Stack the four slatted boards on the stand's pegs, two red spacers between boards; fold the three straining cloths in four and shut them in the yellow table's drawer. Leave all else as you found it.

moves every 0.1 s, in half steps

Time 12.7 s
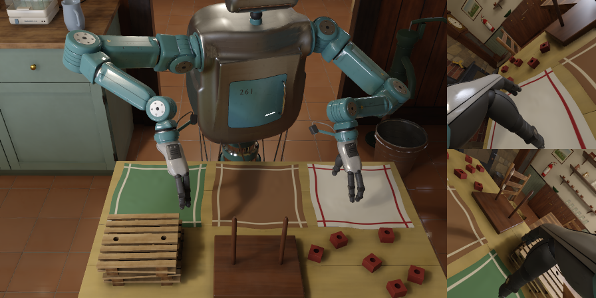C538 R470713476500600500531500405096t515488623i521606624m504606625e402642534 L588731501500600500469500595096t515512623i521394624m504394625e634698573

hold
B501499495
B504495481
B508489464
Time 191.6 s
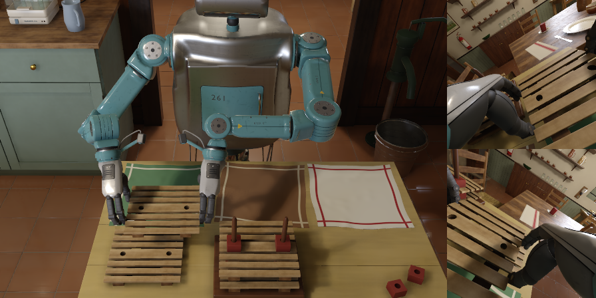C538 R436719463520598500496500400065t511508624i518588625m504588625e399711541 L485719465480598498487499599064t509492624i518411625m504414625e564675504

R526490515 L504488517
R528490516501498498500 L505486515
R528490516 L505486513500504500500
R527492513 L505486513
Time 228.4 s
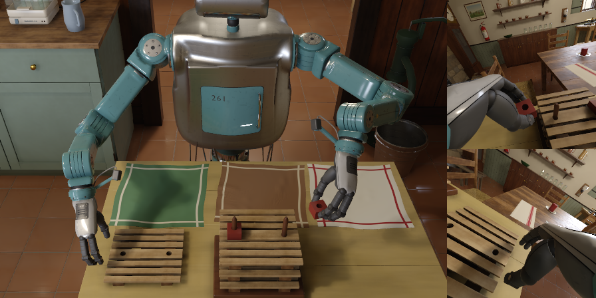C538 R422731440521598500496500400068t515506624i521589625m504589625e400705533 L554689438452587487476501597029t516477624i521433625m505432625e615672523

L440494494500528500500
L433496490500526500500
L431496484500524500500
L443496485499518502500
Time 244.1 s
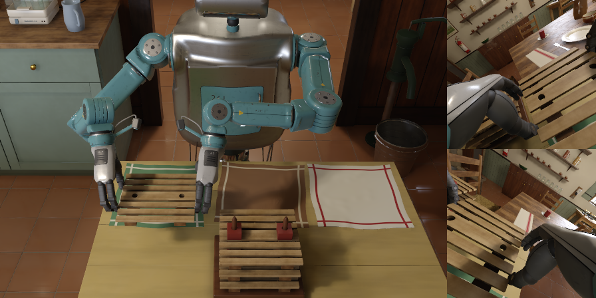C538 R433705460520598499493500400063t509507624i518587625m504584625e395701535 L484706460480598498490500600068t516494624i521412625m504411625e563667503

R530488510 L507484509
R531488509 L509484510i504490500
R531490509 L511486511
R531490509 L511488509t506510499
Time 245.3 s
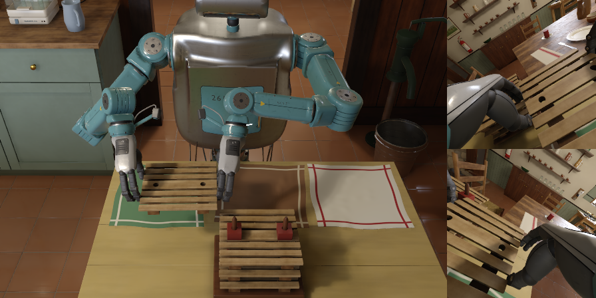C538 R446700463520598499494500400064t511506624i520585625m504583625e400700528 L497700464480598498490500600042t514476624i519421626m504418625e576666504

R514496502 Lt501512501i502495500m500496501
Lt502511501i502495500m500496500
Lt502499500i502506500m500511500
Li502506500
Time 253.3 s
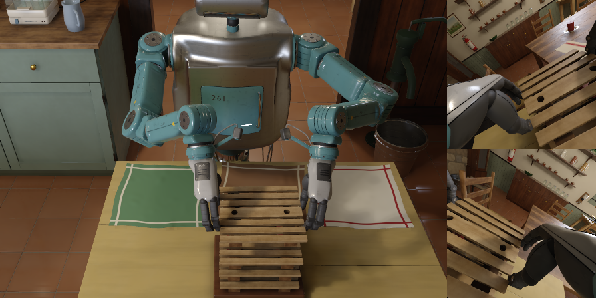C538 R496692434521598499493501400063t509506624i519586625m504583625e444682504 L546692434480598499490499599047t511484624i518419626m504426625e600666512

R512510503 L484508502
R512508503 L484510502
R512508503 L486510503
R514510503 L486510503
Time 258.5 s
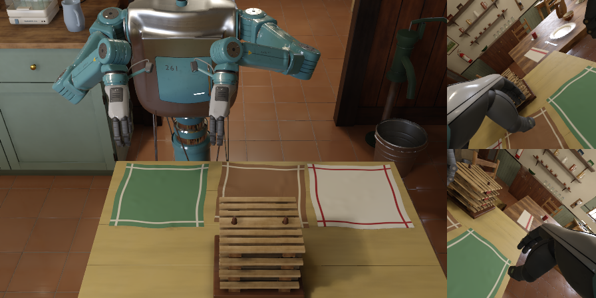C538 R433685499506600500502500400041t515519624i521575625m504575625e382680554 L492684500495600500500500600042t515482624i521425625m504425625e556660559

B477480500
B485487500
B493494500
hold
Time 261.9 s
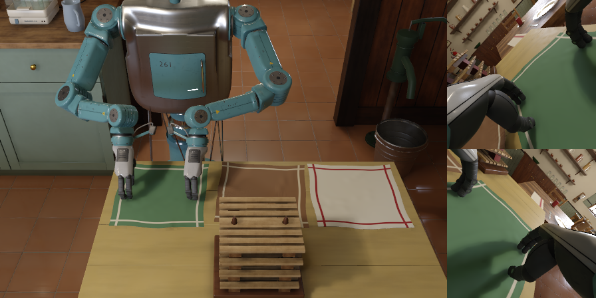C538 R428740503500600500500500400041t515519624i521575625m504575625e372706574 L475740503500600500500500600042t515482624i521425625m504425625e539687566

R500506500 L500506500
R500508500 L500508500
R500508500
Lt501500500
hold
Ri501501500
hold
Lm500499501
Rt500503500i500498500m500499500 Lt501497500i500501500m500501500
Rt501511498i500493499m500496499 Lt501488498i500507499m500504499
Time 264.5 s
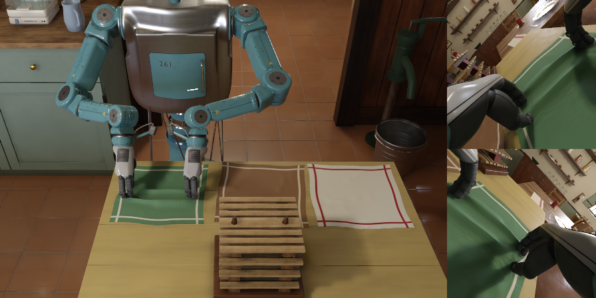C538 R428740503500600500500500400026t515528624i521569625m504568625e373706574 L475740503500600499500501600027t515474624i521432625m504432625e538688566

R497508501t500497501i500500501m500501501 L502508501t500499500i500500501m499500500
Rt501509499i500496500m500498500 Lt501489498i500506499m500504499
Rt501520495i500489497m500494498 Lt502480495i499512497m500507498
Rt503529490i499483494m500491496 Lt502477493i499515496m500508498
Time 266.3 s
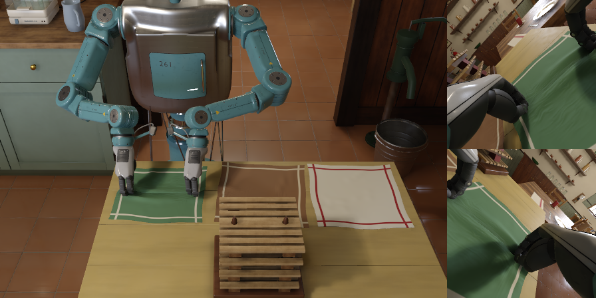C538 R428740503500600500500500400000t516546621i520555623m504557624e373706575 L475740503500600499500501600000t515451620i520446623m504447622e538688566

R497508501m501493497 Lt503485493
L500508500i500515494m501504499
R500508500i499487495m500496499 Lt500507505i500500502m500500503
Lt500507505
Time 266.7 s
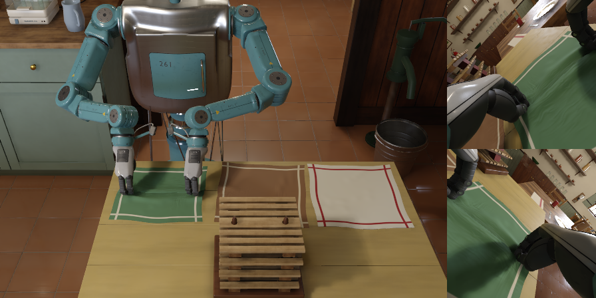C538 R428740504500600500500500400000t514550620i521555624m505553622e373706575 L475740503500600499500501600000t515453621i522447624m504448624e538688566

Rt504515492i499486494 Lt500504503i499502501m500502502
Rt504516492m501496498 Lt501498501i500504500m500504500
R501502498500500500500t501493505i501500502m500500503 L501502498500500500500i500505499m500505500
Li500506499
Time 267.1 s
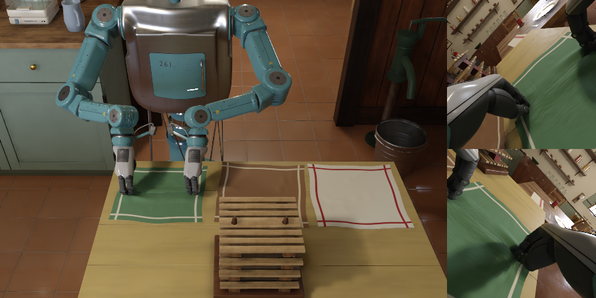C538 R428740503500600499500499400000t514548621i521555624m504553624e373706575 L475740503500600499500501600000t515456625i522447626m504450626e539688566

Rt501496504i500498501m500498502 Lt501493497i499508497m501503498
Rt501501501i500495500m500496500 Lt502481492i498515494m501507496
Rt501502501i500494500m500495500 Lt504471486i497522490m501510494
Ri500493498 Lt504472486
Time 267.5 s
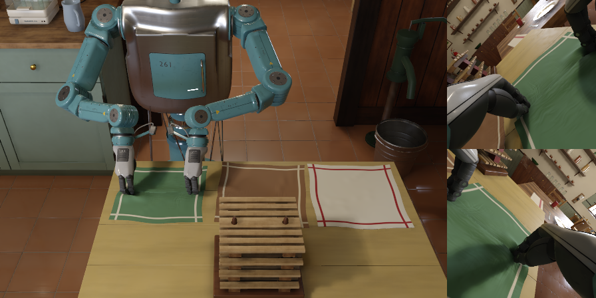C538 R428740503500600499500499400000t514545625i522554627m504550626e373706574 L475740503500600499500501600000t514453624i522449626m504453625e539688566

Rt501507497i499491497m500496498 Li496521490
Rt503522491i498483493m501491495
Rt505532485i497478490m501488494
Rt505533485i498477489 Lt505474487m502509495
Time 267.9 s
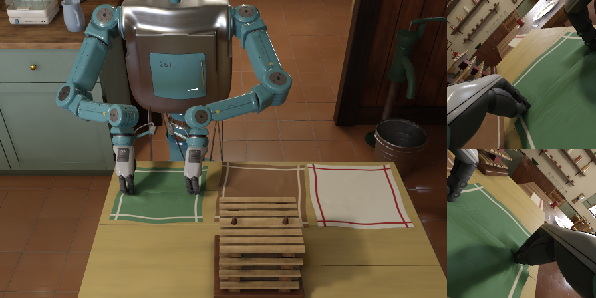C538 R428740503500600499500499400000t513544625i518551625m504548625e373706574 L475740503500600499500501600000t513452623i522450625m503453625e539688566

Rt506533484 Li496520490
hold
hold
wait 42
R500504500 L500498500
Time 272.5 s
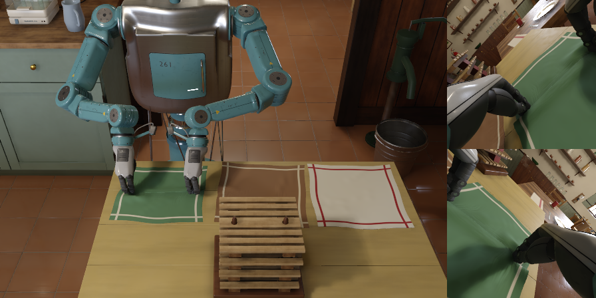C538 R428740503500600499500499400000t515546625i522550626m506547626e373706574 L475740503500600499500501600000t513450623i522451625m502453624e539688566

R500500500 L500494500
R500494500 L499490497
R500488500 L499486497
R500484500i496478489m499489493 L500484500502500501500
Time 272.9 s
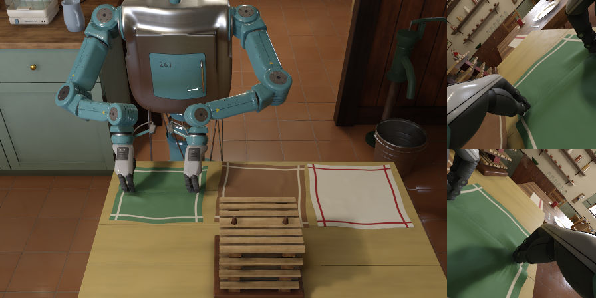C538 R428738503500600500500500400000t515546625i522550626m506547626e373706574 L475738503500600499500501600000t513450623i522451625m502453624e539687566

R500484500502500501500 L500486500
R500484500 L500486500
R501486498 L500488500
R500490500t502496500i499501500m501504500 L500490500t502506502i499498500m502496501
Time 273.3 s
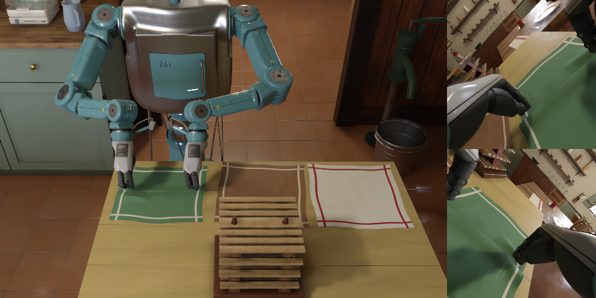C538 R428735503500600500500500400000t513547624i522550626m503547625e373704573 L475735503500600500500500600000t513450623i522451625m502453624e539685566

R500494500 L500494500t501507501i500498501m501496501
L500496500
R500498500t502507497i499492497m501498499 Lt500504500
Rt502513495i499489495m501496498 Lt500502500i500503499
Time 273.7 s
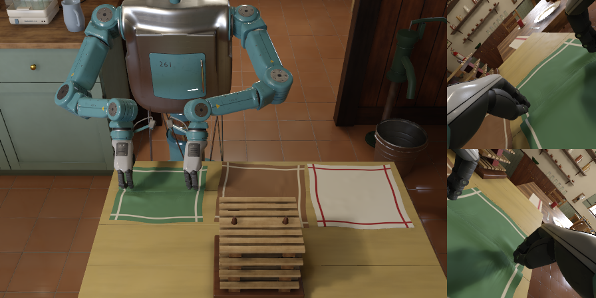C538 R428734503500600500500500400000t514544624i521552626m504549625e373704573 L475734503499600500500500600000t514454623i523448626m504451625e539685566

Rt502508497i499492497m500498499
Rt501501499i500498499m500501500 Lt500501500
hold
Lt501501500m499498501
Rt500502499
Lt500503500i501500500
Lt500514503i501488503m500503495
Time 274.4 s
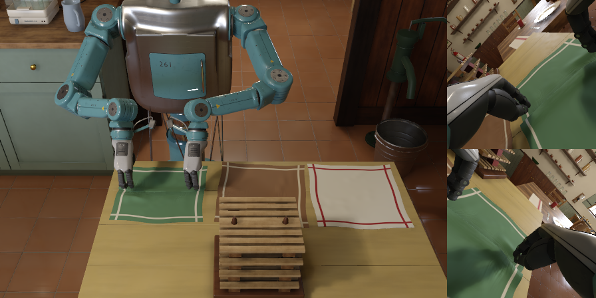C538 R428734503500600500500500400000t514544623i522552626m504550625e373704573 L475734503499600500500500600000t514454622i523448626m503451625e539685566

Lt498530504i500469503m501509480
Lt496550501i496458500m502508462
Lt501542499i495463497m500501461
Rt500501499 Lt503529497m500495472
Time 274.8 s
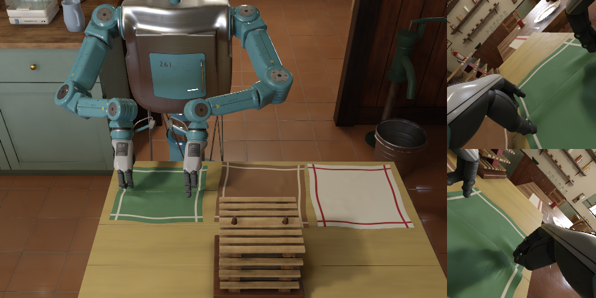C538 R428734503500600500500500400000t514544623i522552626m504550625e373704573 L475734503499600500500500600048t512498625i521410628m504460587e539685566

Lt502514497i495484495
Lt500508498m501499496
Lt500504499m501500499
Rt500501500i500500501m500499500
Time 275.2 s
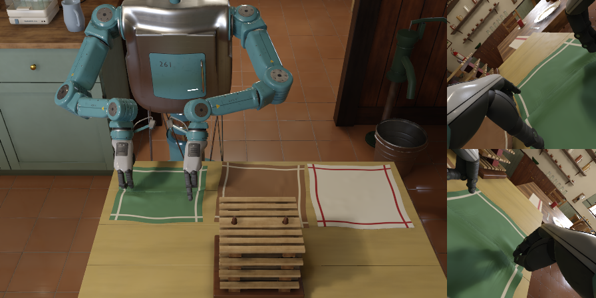C538 R428734503500600500500500400000t514543623i522552626m504550625e373704573 L475734503499600500500500600071t514513623i516397625m505456575e539685566

Rt500492502i501513503m500494494
Rt498469504i500529503m501488477 Lt501499501i499497499
Rt497459503i497542500m502491460
Rt499456498i495537497m501500459
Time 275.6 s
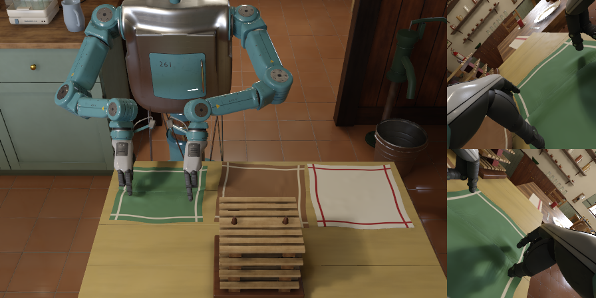C538 R428734503500600500500500400037t512511627i521587629m506538592e373704573 L475734503499600500500500600072t515513623i515395624m506456575e539685566

Rt502470496i496527495
Rt502482496i496513496
Rm500502497
hold
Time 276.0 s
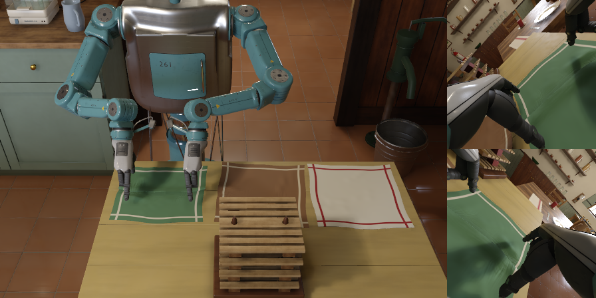C538 R428734503500600500500500400072t514488623i516605624m506544575e373704573 L475734503499600500500500600072t516512623i515395624m506456575e539685566

Rt501504501i499494501 L500500500501502498500t500493501i500505501
R500500500500502500500t501511502i499489502 Lt500488501i500510501
Rt500512501i499489501 Lt500486501i500512501
Rt500513500i499488500 Li500513500
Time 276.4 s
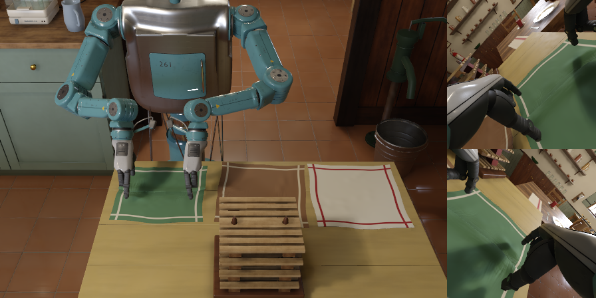C538 R428734503500600501499501400055t515499625i515594626m506544574e373704573 L475734503500600500501500600054t515500624i515406625m506456575e539685566

Rt500511500i500489500 Li500513500
Rt500512500i500489500 Li500513500
Rt500504500i500498500 Lt500497498i500506500
Rt501512499i501490499m500500498 Lt500492499i500505500
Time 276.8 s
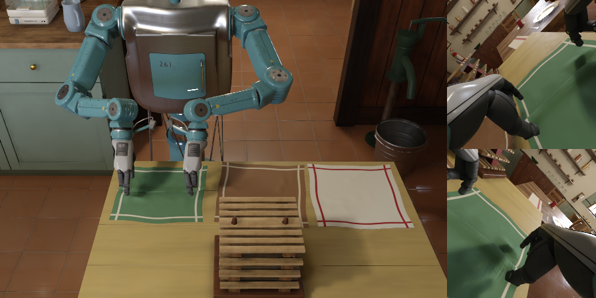C538 R428734503500600501499501400039t515510624i515583626m506544574e373704573 L475734503500600500501500600042t516494624i515419625m506456575e539685566

Rt500502500i500497500m501500500 Lt500489500
Rt500503500i500496500 Lt500495500i501508499m501500499
Rt500506500i500493500m500499500 Lt499500500i500501500
R500502500t501516498i502483497m500500497 L500502500t500501500i499500500
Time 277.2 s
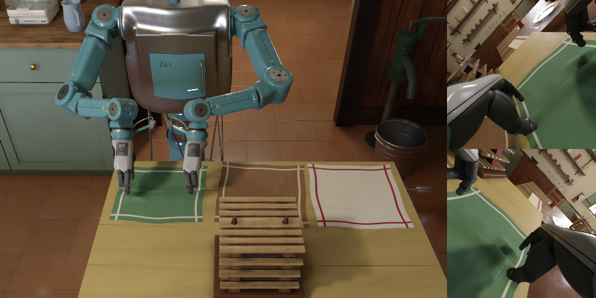C538 R428734503500600500499500400031t515515624i515577625m507544574e373704573 L475734503500600500501500600032t515487624i516425625m506456574e539685566

Rt500499500i499500500m499500500 Lt500489499i500508499m500501498
R500504500t499495500i499507500m500500501 L499504502t500499500i500498500m500501500
R499504502t499492501i499510501 L499504502t500499500m500500501
R499506502 L499506502
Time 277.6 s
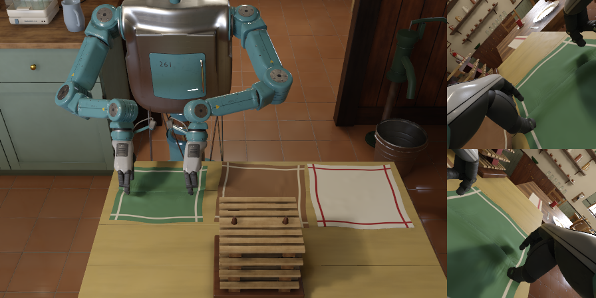C538 R428735504500600500499500400030t515516624i515577625m506543574e373704573 L475735503500600500501500600030t515485624i515423625m506457574e539685566

R499508502 L501508503
R499510502 L501510503
R499510502 L501510503
R499508502 L501512503
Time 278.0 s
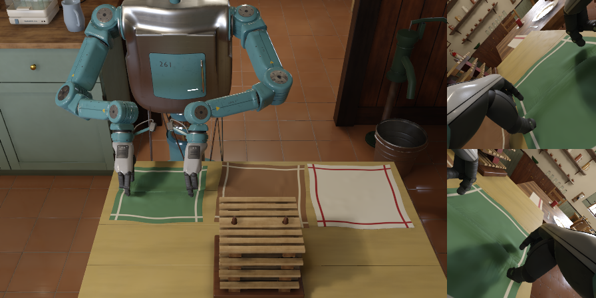C538 R428737504500600500499500400031t515515625i515578625m506543574e373705574 L475737504500600500501500600031t515485624i515422625m506456574e539686566

R499508502 L501510503
R499508502 L500508500
L500504500
L500502500
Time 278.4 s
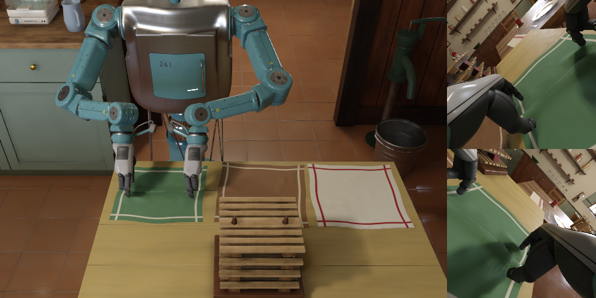C538 R428738504500600501499501400031t515515625i515578625m506543574e373706574 L475738504500600500501500600031t515485624i515422625m506456574e539687566

R500500500
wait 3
R500504500 L500504500
R500506500 L500506500
R500506500 L500506500
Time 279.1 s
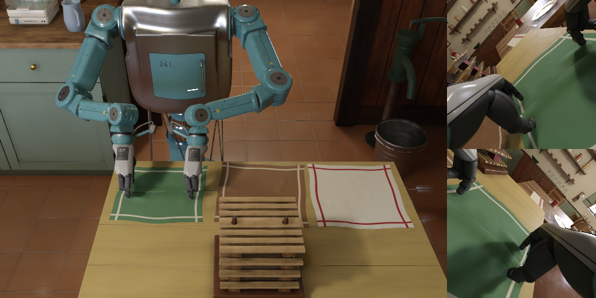C538 R428739504500600501499501400031t515515625i515578625m506543574e373706575 L475739504500600500501500600031t515485624i515422625m506456574e539688566

R500506500 L500506500
R500506500 L500506500
R500506500 L499506502
R500506500 L499506502
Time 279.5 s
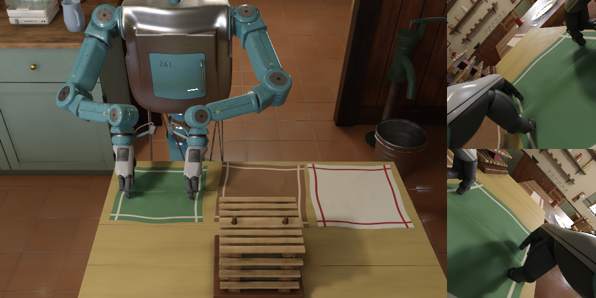C538 R428740504500600500499500400031t515515625i515578625m506543574e373706575 L475740504500600500501500600031t515485624i515421625m506456574e539688567

R500508500 L500506500
hold
Rt501501500
Li500501501
Ri500501501
Rt501504500i500498500
Rt501513499i501489499m500500498 Lt501489499i501510499m500500499
R500508500500500500500t502522496i502480496m500500497 Lt501479496i502519496m500500497
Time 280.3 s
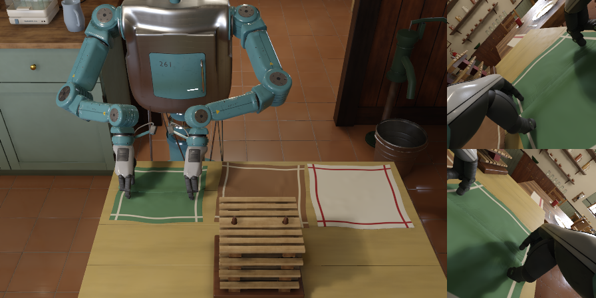C538 R428740504500600500499500400027t515517624i515575625m506543574e373707575 L475740504500600500501500600028t515483624i515423626m506456574e539688567

Rt502523495i502479495m500500497 Lt502475495i503524494
Rt501518496i501485496m500500497 L500506500t501480495i502519495m500500497
Rt500505499i500496500m500500497 L500504500t500492499i500507499m500500497
Rt499498502i499502502m500500497 Lt499501502i499498502m500500497
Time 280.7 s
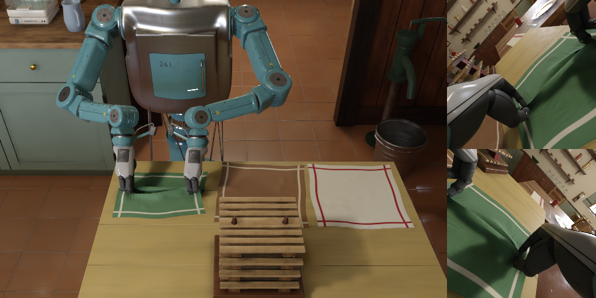C538 R428741504500600500499500400000t516538621i517556621m506543569e373707575 L475741504500600500501500600000t516461620i517445621m507456570e539688567

R498504499t499496502i499504502m500500497 L500504500t499503502i499496502m500500497
R500506500t499496502i499504502m500500497 L500506500t499504502m500500497
R499508502t499495502 Lt500505502i499496502m500500497
Rt499495502i499504502m500501499 Lt500505502i499496502
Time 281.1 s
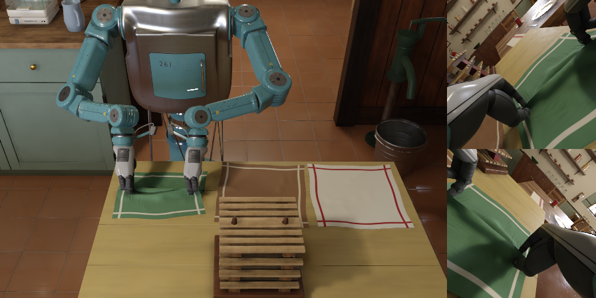C538 R428740504500600500499500400000t516537622i516558623m506544566e373707575 L475740504500600500501500600000t516462622i517442623m507456567e538688567

Rm500500502 Lt500505502i499496502m499500500
Rt499495502 Lt500505501m500500502
Rt499493502i499506502 Lt500507501i499493501m500500502
R498508499t500490502i499509502m500500502 Lt500510502i499490502m500500502
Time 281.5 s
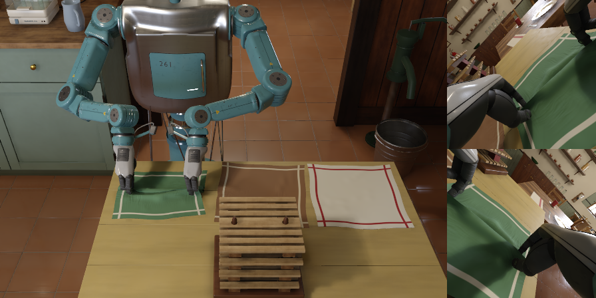C538 R428740504500600500499500400002t515535623i516560624m507543568e373707575 L475740504500600500501500600003t516466623i516440624m507456568e538688567

Rt500489501i499510501m500500502 L503508499t500510502i499490502m500502505
Rt500489501i499510501m500500502 Lt499510501i499490501
Rt500490501i500509501m500500502 L502508501t499509501i499492501
R500508500t500492501i500508501m500500502 Lt499508501i499492501m500499502
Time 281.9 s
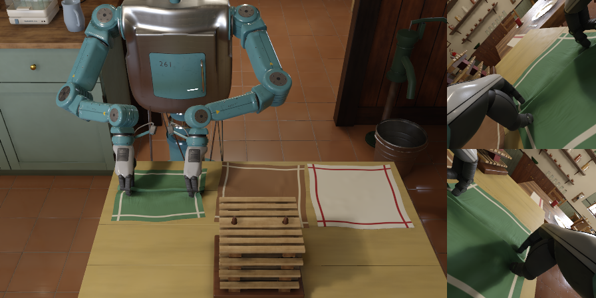C538 R428740504500600500499500400015t515525624i516568625m507543570e373707575 L475740504500600500501500600015t515475624i515432625m507458572e539688567

Rt500493501i499507501m500500502 Lt500506501
R500508500t500502500i499500500m500500504 Lt500499500i500499500m500499502
Rt501513498i501489498m500500501 L502508501t501490498i501508498m500499500
Rt502523494i503478494m500500498 Lt502481496i502518496m500500497
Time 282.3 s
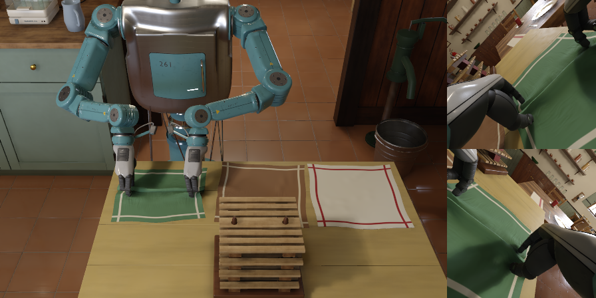C538 R428740504500600500499500400015t515526624i515568625m507543573e373707575 L475740504500600500501500600016t515475624i515431625m507457574e539688567

Rt503528490i504473490 L501506498t503473492i504525492
R498504499t502522491i503480491m500500497 L501504498t502476491i503522491m500500497
Rt502516494i502486494m500500497 L500502500m500500497
R500504500t502514495i502488495m500500497 L500504500t501486495i502513495m500500497
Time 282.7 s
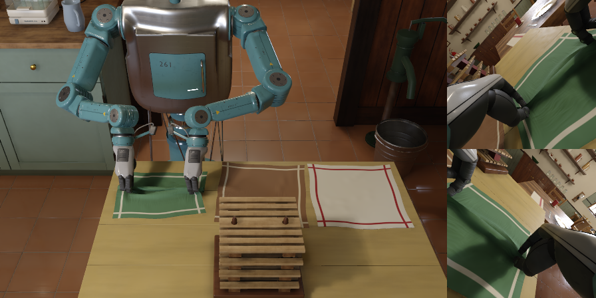C538 R428740504500600500499500400000t516540621i517555622m507543569e373707575 L475740504500600500501500600000t516459621i517445622m507457569e539688567

R500506500t501512496i502490496m500500497 L500506500t501489496i502511496m500500497
Rt501508498i501492498m500500497 Lt501492498i501508498m500500497
R498508499t501504500i501496500m500500497 L500506500t501496499i501505499m500500497
Rt500501500i500498500m500500497 L500508500t500499501i500502500m500500497
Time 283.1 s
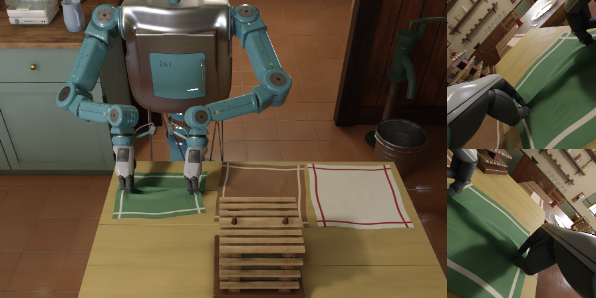C538 R428740504500600500499500400000t516540622i517556623m507544565e373707575 L475740504500600500501500600000t516460622i517444623m507457565e539688567

Rt500500501i500500501m500501498 Lt500501501i500500501
Lt500498500i500503500m500499498
L502508501
Rt501507498i501493498m500500501 Lt501492497i501509497m500499500
R499508502t501515495i502485494 L500508500t502484494i503516493
Rt502516494i503484493
Ri503485494m500501499 L502506501
Rt501513495i502486495 Li503515494m500500499
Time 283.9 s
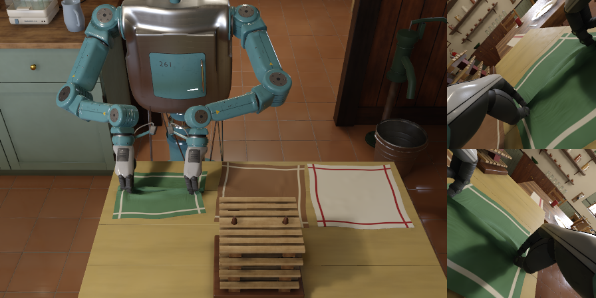C538 R428740504500600500499500400000t516540623i517555624m507545564e373707575 L475740504500600500501500600000t516459622i517445624m507455564e539688567

R500508500t501512495i501488495 Lt501486495
Rt501511496i502489496 Lt501487495i502513495
Rt501509497i502490497 Lt501488496
Rt501508497i501491497 Lt500490496i500511496
Rt500508498i500492497 Lt501491497i501510497
Rt500507498i500494498 Lt500492497i501509497
Rt501505499i501496499 Lt500493498i501508498
R497506501t501503499 L500504500t501494498i501506498
R497500501t500502499i500497499 L500500500t501496499i501505499
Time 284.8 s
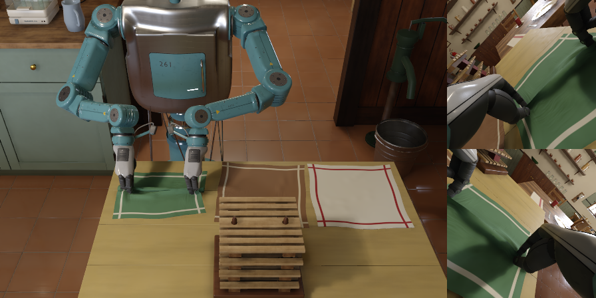C538 R428740504500600500499500400000t516540623i516556625m507545563e373707575 L475740504500600500501500600000t515460623i516445624m507456563e539688567

R500494500t500501500i500498500m500499502 L500494500t500497499i500503499
R500486500t500501500i500499500m499499503 L500486500t500498500i500502500m500500501
R500482500t500500501m499499504 L500480500t500499500i500501500m500500503
R500480500m500499504 L500480500i500501500m499500504
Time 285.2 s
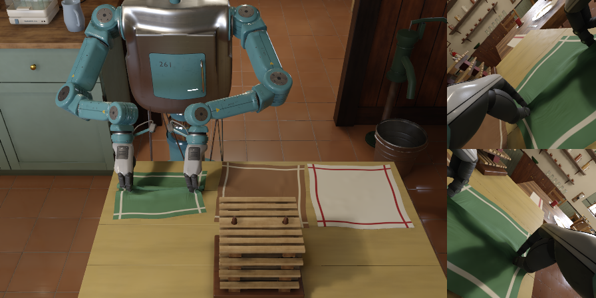C538 R428738504500600500499500400000t515539624i516555625m506544565e373706574 L475738504500600500501500600000t515460624i516444625m507456563e539687566

R500480500 L501480498m499501504
R500482500m500500503 L501480498t500500501i500499500m500501504
R500482500i500501500m500500503 L500482500m500500504
R501482498500498500500 L500484500
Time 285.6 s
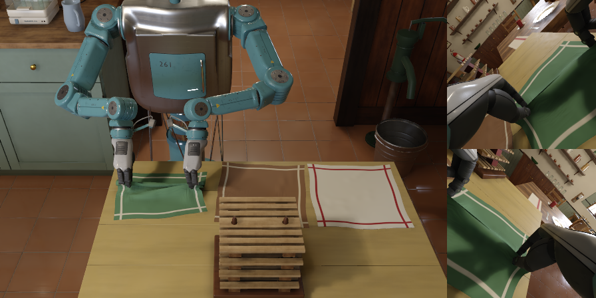C538 R428733504500600500499500400000t515539624i516555625m506543570e373704573 L475733504500600500501500600000t515461624i516444625m506457569e539686566

R501486498m500500502 L500486500i500501500m500500503
R500490500 L500490500
Rt500499500m500500501
Rt500497500i500502501m500500502 Lm500500501
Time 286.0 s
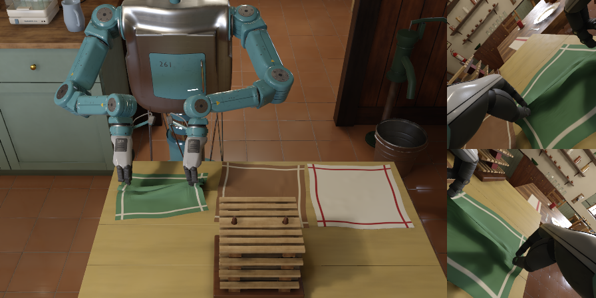C538 R428731504500600500500500400000t515539624i516556625m507543572e373704573 L475731504500600500501500600000t515461625i516444625m506457572e539685566

hold
Rm500500502 Lm500500501
hold
Rt500499500 L500500500
Rt500494500i499505499 L500504500
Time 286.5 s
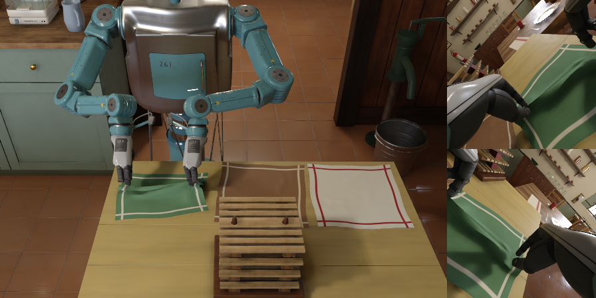C538 R428731504500600500500500400000t515536624i516558626m507543574e373704573 L475731504500600500501500600000t515461625i516444625m506457573e539685566

R501500498t500489500i499510499 L501512498
R500500494t500491500i499509500 L500518496
R500500489 L500520496
R500500485 L500518496i500499500
